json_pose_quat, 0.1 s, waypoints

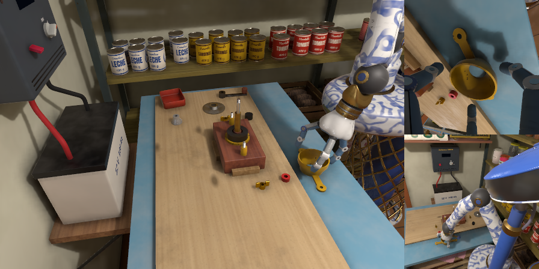R 388 274 49, 36 -1 -93, -46 87 -18, 104, tips 0 -60 146, 52 30 147, -52 30 146. Base. Camera 771 828 593, -9 -80 -60, -99 14 -5
{"arm": {"position": [0.388, 0.274, 0.049], "rotation": [0.175, -0.254, 0.950, -0.050], "gripper": 0.104, "thumb": [0.000, -0.060, 0.146], "index": [0.052, 0.030, 0.147], "middle": [-0.052, 0.030, 0.146]}, "base": [0.000, 0.000, 0.000]}

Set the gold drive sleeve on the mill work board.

{"arm": {"position": [0.388, 0.274, 0.053], "rotation": [0.176, -0.254, 0.950, -0.047], "gripper": 0.105, "thumb": [0.000, -0.059, 0.146], "index": [0.053, 0.031, 0.147]}}
